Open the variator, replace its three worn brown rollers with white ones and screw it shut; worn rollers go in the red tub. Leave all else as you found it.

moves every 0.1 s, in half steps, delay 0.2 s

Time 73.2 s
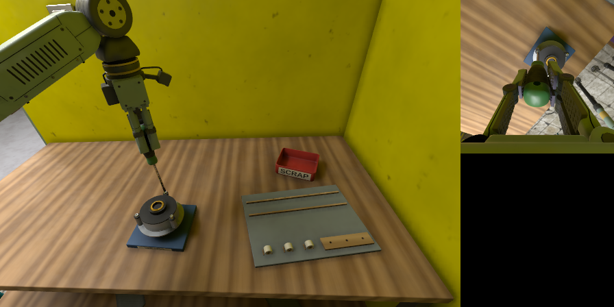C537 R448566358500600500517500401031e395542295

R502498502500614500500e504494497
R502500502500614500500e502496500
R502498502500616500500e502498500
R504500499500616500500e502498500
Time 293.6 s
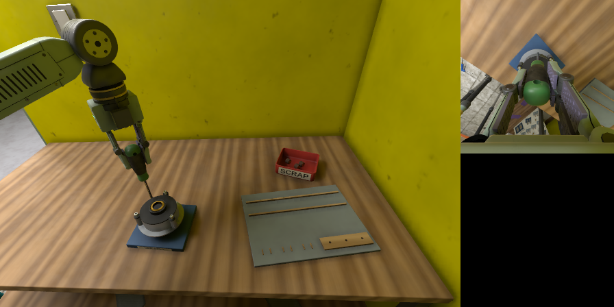C537 R439576354500600500579500561031e386541286

hold
R497478505500492500500
R497456508500478500500
R507442509500448500500
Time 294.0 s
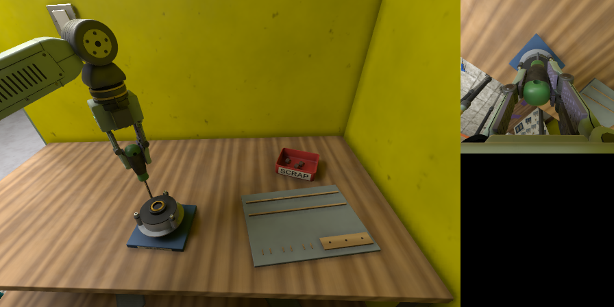C537 R439573355500600500576500565031e387540286

R519444505500420502500e530470510
R535464505500408502500e530480516
R544488508500408500500e530478512
R538502509500428500500e522488511
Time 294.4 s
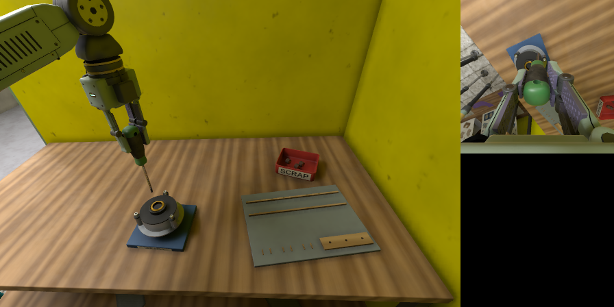C537 R444564357500600500527500596031e393533288

R527506506502450500500e510508517
R512506502500474500500e502514512
hold
R500500500500500498500
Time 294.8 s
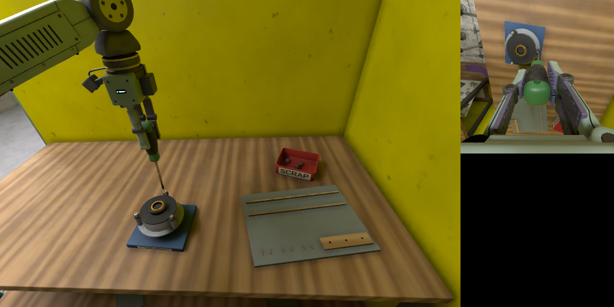C537 R449565358500600500496500600031e396533291

hold
R500500500
R502504500
R502506498
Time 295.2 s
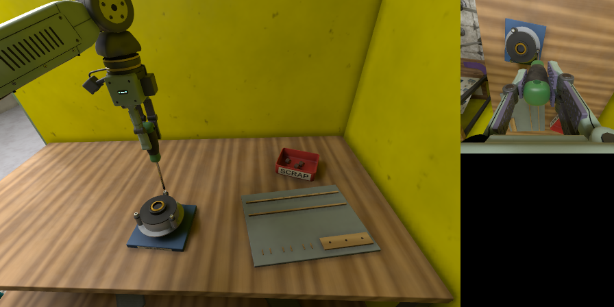C537 R449565358501600500496500600031e396533291

R500510498
R500510500
R500510500
R500508500
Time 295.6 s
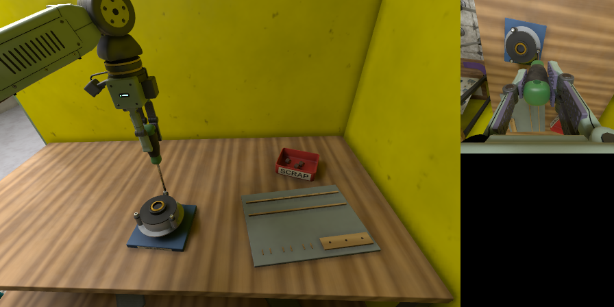C537 R449566357500600500496500600031e395534291

R500508500
hold
hold
R500508500500548500500
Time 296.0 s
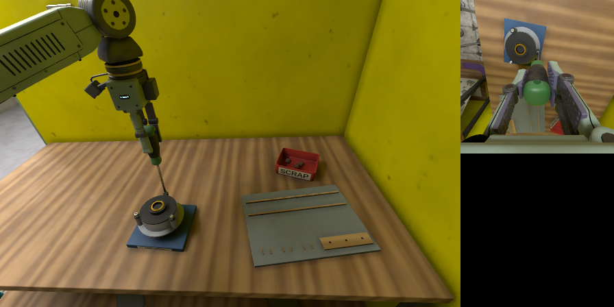C537 R449567357500600500496500600031e395534291

R498508500500598500500
R496508503498616500500
R496508503498616498500
R496508501500616498500
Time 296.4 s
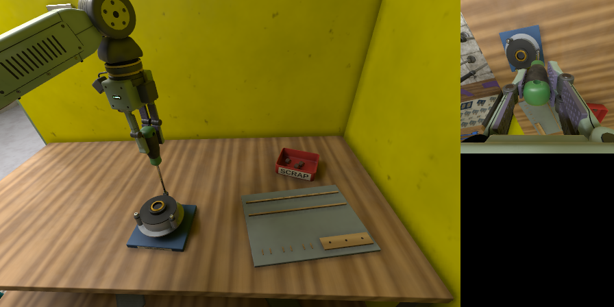C537 R449567357500600500550500587031e395538293

R498508500500614500500e494514503
R498508502500616500500e496508501
R499508504500616500500e498500498
R499508504500618498500e499508504
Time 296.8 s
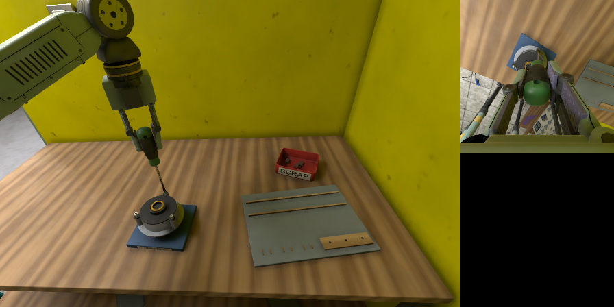C537 R448567357500600500600500508031e394541295

R499508504500616498500e498502498
R501508504500618500500e498506502
R501508504500620500500e498504500
R501508504500618500500e498504502
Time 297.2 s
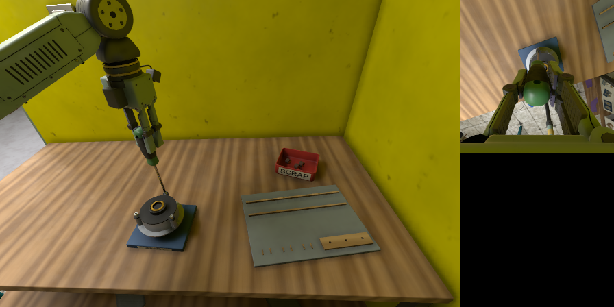C537 R448567358499600501571501430031e394541295

R501506504498618498500e501506504
R503506504498618500500e502500502
R502506502500614500500
R502506502500616498500e498500498
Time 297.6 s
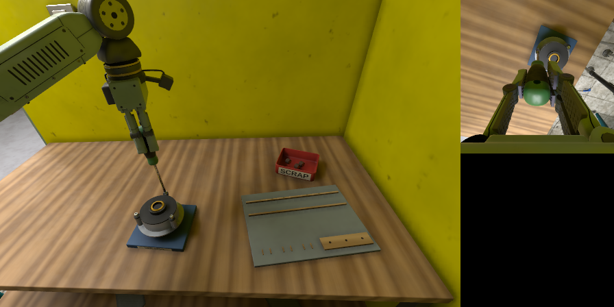C537 R448567358500600500502500400031e395541295

R502506502498616498500
R502506502500616500500e501506504
R504506501500618500500e500502500
R502506500500616500500e498506502
